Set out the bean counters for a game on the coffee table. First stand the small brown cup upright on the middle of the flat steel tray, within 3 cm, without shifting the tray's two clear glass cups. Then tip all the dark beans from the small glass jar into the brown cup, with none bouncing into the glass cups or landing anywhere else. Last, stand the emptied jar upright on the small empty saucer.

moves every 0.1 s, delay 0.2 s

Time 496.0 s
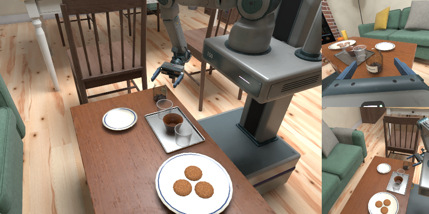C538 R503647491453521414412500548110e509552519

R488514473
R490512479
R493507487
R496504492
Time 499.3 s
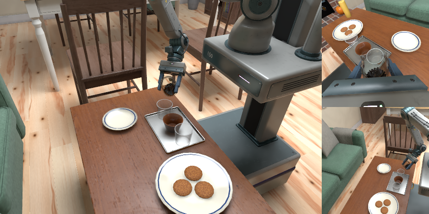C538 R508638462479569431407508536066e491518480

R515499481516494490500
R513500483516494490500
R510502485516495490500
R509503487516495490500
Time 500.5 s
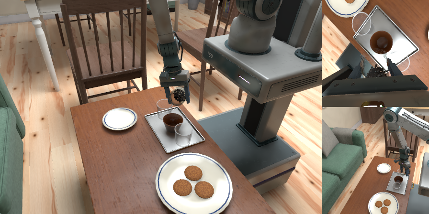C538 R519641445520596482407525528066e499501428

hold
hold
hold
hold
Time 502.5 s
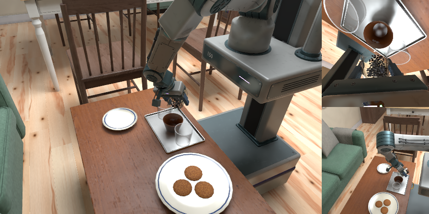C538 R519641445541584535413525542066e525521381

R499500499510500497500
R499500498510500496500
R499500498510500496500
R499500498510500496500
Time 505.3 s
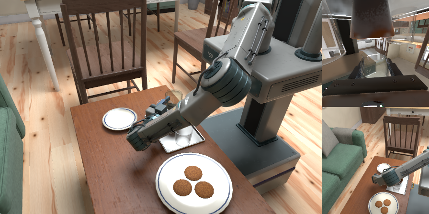C538 R516633437559493581419503559066e540573374

R499498500495500503500
R499498500491500507500
R498498500487500510500
R497497500485501511500
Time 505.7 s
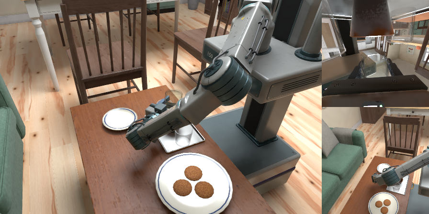C538 R516632437559497581419504559066e540571373

R495497500485501511500
R493499500485500511500
R491500500484500512500
R490500500484500512500
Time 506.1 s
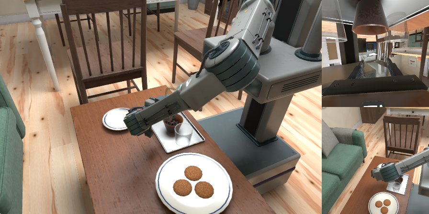C538 R514632438558522578419503559066e540558370

R488500500484500511500
R487500500485500511500
R485500501485501512500
R484501501485501512500
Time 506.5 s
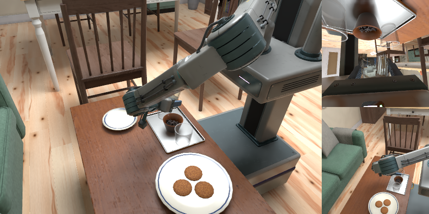C538 R510632438552550569419503558066e539543369

R483501501484500511500
R482501500484500511500
R481501500485501512500
R480502501485501512500
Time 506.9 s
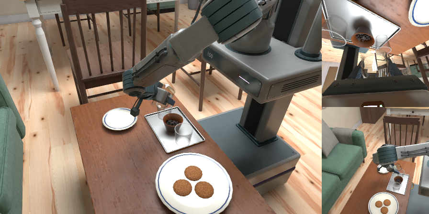C538 R503633438541573555419503558066e534530373

R479502501484500511500
R478501500484500511500e478471527
R478501500484500512500e477471532
R478502500485500512500e474470540
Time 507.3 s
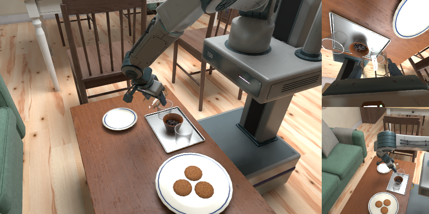C538 R495634439527589535419502558066e526516382

R477502501485501511500e471470548
R477501501484501511500e471473555
R477501500484500512500
R478501500484500512500
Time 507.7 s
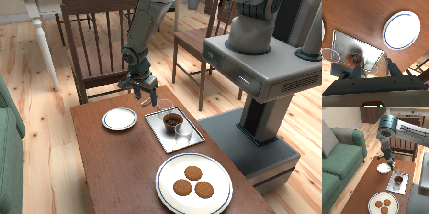C538 R485635439511598513419501558066e514504399

R478501500484500511500e476487567
R479501501484500511500e481497555
R479502500484500511500
R480503500484500511500
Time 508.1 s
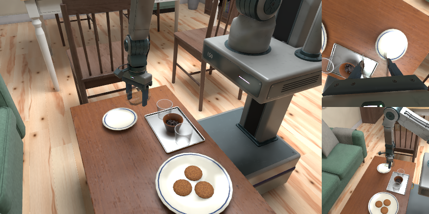C538 R475636439494599490419501558066e503495426

R480504499484500511500
R481504500484501512500
R482503500484501512500
R484504500484500512500
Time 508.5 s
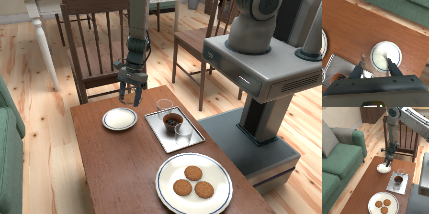C538 R466637439477592467419501558066e497499440

R486505499484500512500
R487505499484500512500
R488505499484500511500
R490506500484500511500
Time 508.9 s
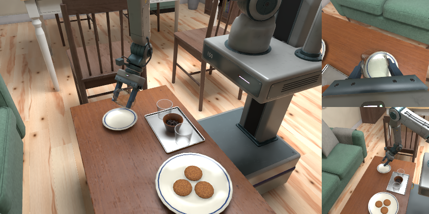C538 R459639440462576447419500559066e491509451

R492507499484501512500
R493508500484501512500
R494508499484500511500
R496509499485500511500
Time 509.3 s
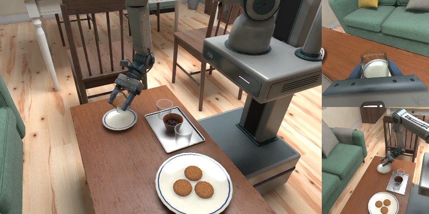C538 R454642439450554432419500559066e487524464

R497509499486501510500
R498506500489501508500
R499504501493500505500
R500501500497500502500
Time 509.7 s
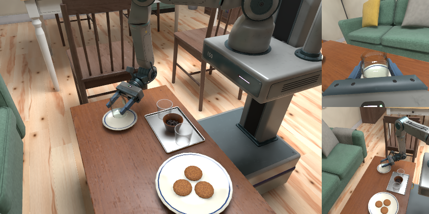C538 R452646439443528423420500559066e486542475

hold
hold
hold
R500501500
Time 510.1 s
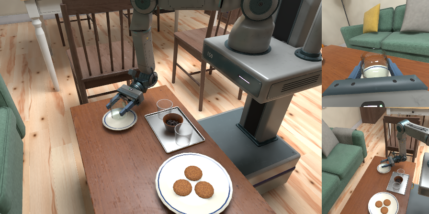C538 R452647439442521421420500560066e487547477

R500502500
R500504500
R500505500
R501506500
R501506500
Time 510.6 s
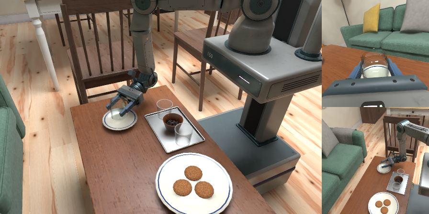C538 R452648439442521421420500560066e487548477

R500505500
R499505500
R500505500
R501505500
